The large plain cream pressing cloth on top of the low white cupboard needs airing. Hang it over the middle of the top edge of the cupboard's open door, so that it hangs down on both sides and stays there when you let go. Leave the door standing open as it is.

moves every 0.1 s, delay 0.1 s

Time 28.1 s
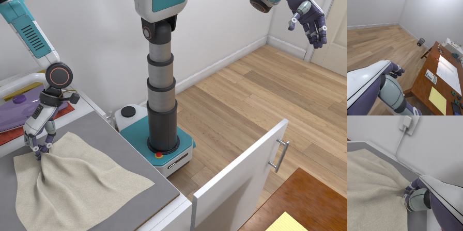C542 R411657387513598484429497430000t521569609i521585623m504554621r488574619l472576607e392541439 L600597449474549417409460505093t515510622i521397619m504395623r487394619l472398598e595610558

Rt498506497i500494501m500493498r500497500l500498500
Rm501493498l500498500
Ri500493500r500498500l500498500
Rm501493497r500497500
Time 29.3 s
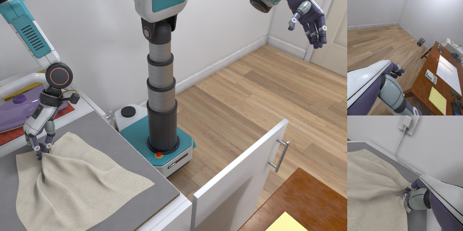C542 R411657387513598484429497430000t520568612i521584623m504548621r488567619l472571607e392541439 L600597449474549417409460505093t515510622i521397619m504395623r487394619l472398598e595610558

R500494500r500499500
R501488500
R501481500r500498500
R505477495500499500500r501500500
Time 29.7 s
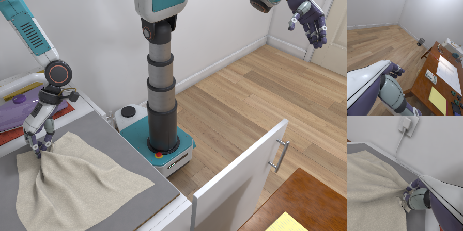C542 R411653387513598484429497430000t521568611i521584623m504548621r488567619l472571607e393536440 L600597449474549417409460505093t515510622i521397619m504395623r487394619l472398598e595610558

R512477490499498499500r500502500
R520479482499497498500
R527481475499495498500r499500500
R532483471499494498500r500497499
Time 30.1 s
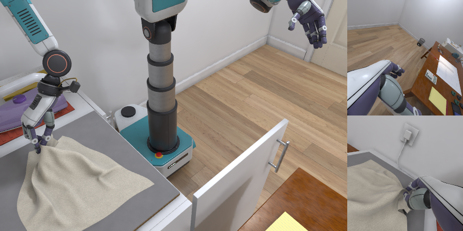C542 R418644381515597483432498427000t521568611i521584623m504548621r488568619l472571607e394533441 L600597449474549417409460505093t515510622i521397619m504395623r487394619l472398598e595610558

R535485470499494497500
R536486469499494497500r500499500
R536486468498494498500
R536485468498493498500
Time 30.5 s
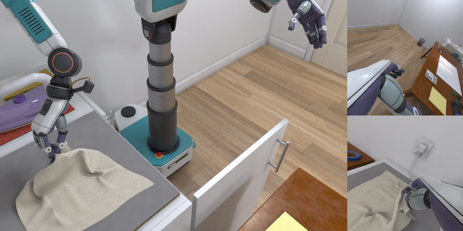C542 R435637367520597483439499421000t521568611i521584623m504548621r488566618l472571607e395540437 L600597449474549417409460505093t515510622i521397619m504395623r487394619l472398598e595610558

R536485469498493497500r500501500
R536485469498494497500r500502500
R536485468498494497500r500501500
R534483471498494497500r500499500
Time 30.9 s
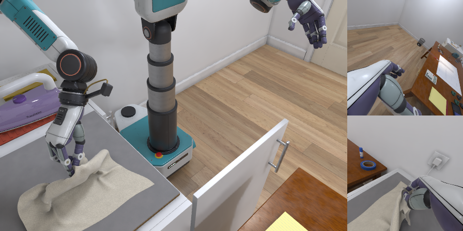C542 R452630353525595484447500415000t521568611i521584623m504548621r487567619l472571607e395558433 L600597449474549417409460505093t515510622i521397619m504395623r487394619l472398598e595610558

R531480477498495497500r500498500
R529474483498496497500
R527469489498497497500r500501500
R524464496498498497500r500503501
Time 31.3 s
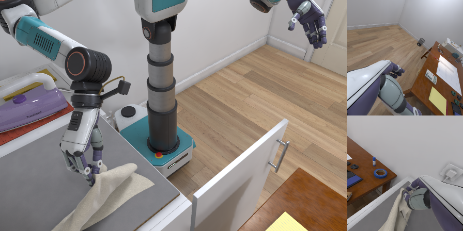C542 R466620344531594484453501412000t521568611i521584623m504548621r488566619l472571607e402576430 L600597449474549417409460505093t515510622i521397619m504395623r487394619l472398598e595610558

R521460502498499497500
R520456506497499497500r500499500
R519454509497500496500r500499500
R517456509498500496500r500500499
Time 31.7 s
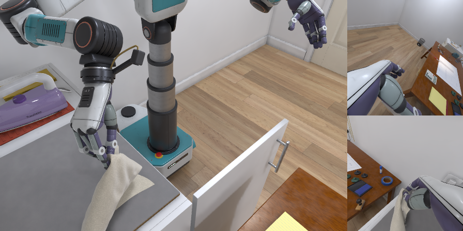C542 R475602345536592481455499411000t521568611i521584623m504548621r488567619l472571607e406577426 L600597449474549417409460505093t515510622i521397619m504395623r487394619l472398598e595610558

R516458509499500497500r500502500
R514462508499500498500r500501500
R512468507499500498500r500497500
R509474506499500498500
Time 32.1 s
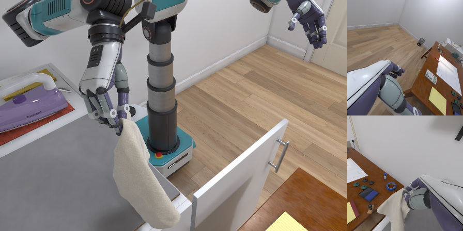C542 R482584349540590480454500411000t521568611i521584623m504548621r487568619l472571607e413577423 L600597449474549417409460505093t515510622i521397619m504395623r487394619l472398598e595610558

R507480504499500498500r500498500
R506485503r500503500
R504490502
R502494501
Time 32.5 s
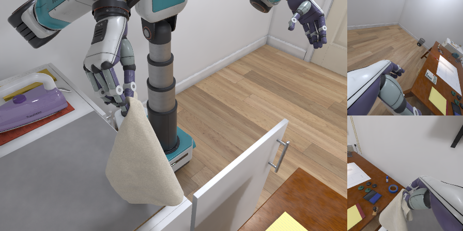C542 R485576351541588479454500411000t521568611i521584623m504548621r487567619l472571607e416576420 L600597449474549417409460505093t515510622i521397619m504395623r487394619l472398598e595610558

Rr500497500
hold
hold
Rr500503500
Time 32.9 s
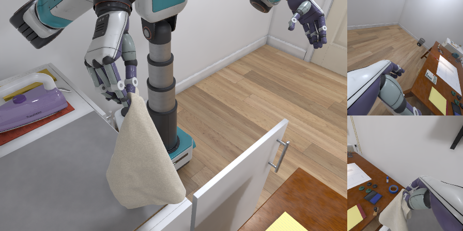C542 R486575351541589479454500411000t521568611i521584623m504548621r487565619l472571607e417576420 L600597449474549417409460505093t515510622i521397619m504395623r487394619l472398598e595610558

hold
hold
Rr500498500
hold
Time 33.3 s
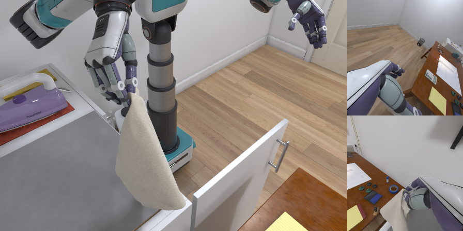C542 R486575351541588479454500411000t521568611i521584623m504548621r487569619l472571607e417576420 L600597449474549417409460505093t515510622i521397619m504395623r487394619l472398598e595610558

Rr500497499
Rr500501500
Rr500503500
Rr500501500
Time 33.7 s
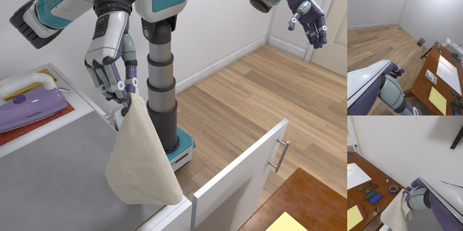C542 R486575351541588479454500411000t521568611i521584623m504548621r487566619l472571607e417576420 L600597449474549417409460505093t515510622i521397619m504395623r487394619l472398598e595610558

Rr500498500
hold
hold
Rr500502500
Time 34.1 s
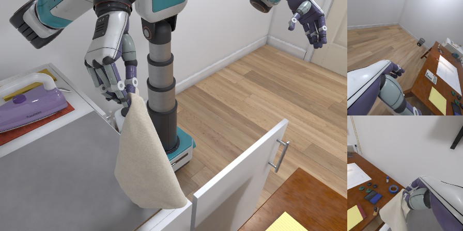C542 R486575351541588479454500411000t521568611i521584623m504548621r487566619l472571607e417576420 L600597449474549417409460505093t515510622i521397619m504395623r487394619l472398598e595610558

Rr500503501
hold
Rr500499500
Rr500499500
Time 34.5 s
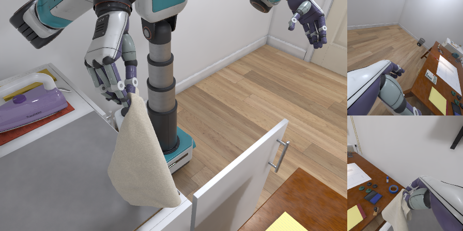C542 R486575351541588479454500411000t521568611i521584623m504548621r487568620l472571607e417576420 L600597449474549417409460505093t515510622i521397619m504395623r487394619l472398598e595610558

Rr500501500
hold
hold
Rr500499500
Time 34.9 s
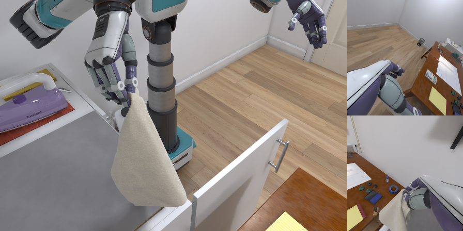C542 R486575351541588479454500411000t521568611i521584623m504548621r487569619l472571607e417576420 L600597449474549417409460505093t515510622i521397619m504395623r487394619l472398598e595610558

Rr500498499
hold
hold
Rr500499500
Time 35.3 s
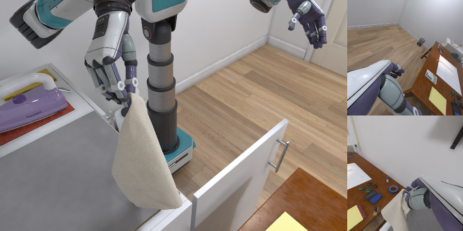C542 R486575351541588479454500411000t521568611i521584623m504548621r487567619l472571607e417576420 L600597449474549417409460505093t515510622i521397619m504395623r487394619l472398598e595610558

Rr500498500
Rr500499500
Rr500501500
Rr500503501
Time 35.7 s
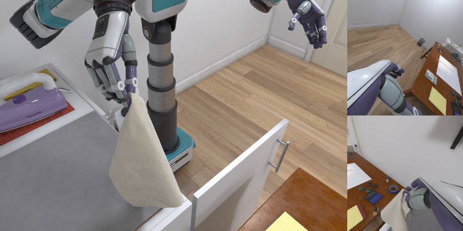C542 R486575351541588479454500411000t521568611i521584623m504548621r487565619l472571607e417576420 L600597449474549417409460505093t515510622i521397619m504395623r487394619l472398598e595610558

hold
Rr501500500
Rr500500499
hold
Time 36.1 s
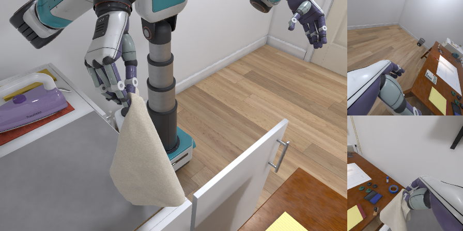C542 R486575351541588479454500411000t521568611i521584623m504548621r488567619l472571607e417576420 L600597449474549417409460505093t515510622i521397619m504395623r487394619l472398598e595610558

Rr500499500
Rr500498500
hold
hold
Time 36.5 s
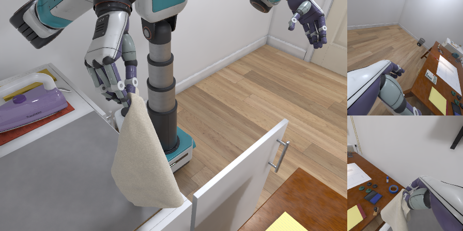C542 R486575351541588479454500411000t521568611i521584623m504548621r488566619l472571607e417576420 L600597449474549417409460505093t515510622i521397619m504395623r487394619l472398598e595610558

Rr500501500
hold
hold
Rr500499500
hold
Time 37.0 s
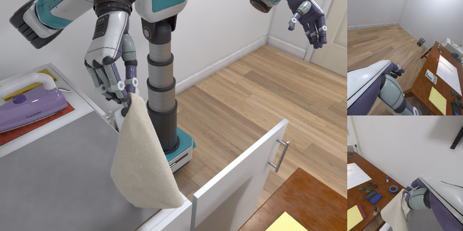C542 R486575351541588479454500411000t521568611i521584623m504548621r488567619l472571607e417576420 L600597449474549417409460505093t515510622i521397619m504395623r487394619l472398598e595610558

hold
Rr500501500
Rr500502501
hold
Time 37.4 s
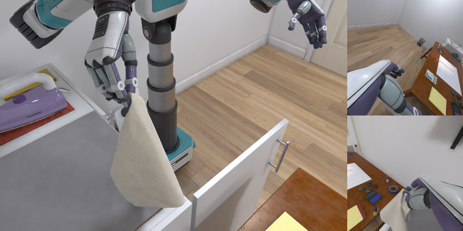C542 R486575351541588479454500411000t521568611i521584623m504548621r488567619l472571607e417576420 L600597449474549417409460505093t515510622i521397619m504395623r487394619l472398598e595610558

hold
R502499501r500501500
R505499503r500502500
R509499505r500501500
R514499506499499499500r500499499
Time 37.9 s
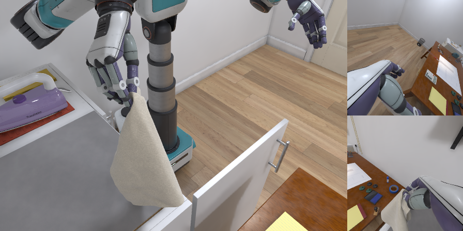C542 R487575352541589479454500411000t521568611i521584623m504548621r488569619l472571607e418577420 L600597449474549417409460505093t515510622i521397619m504395623r487394619l472398598e595610558

R520498508r500497499
R526498511500499500500
R533498513500499500500r500497500e522500491
R538498516500499499500r500499500e521494491
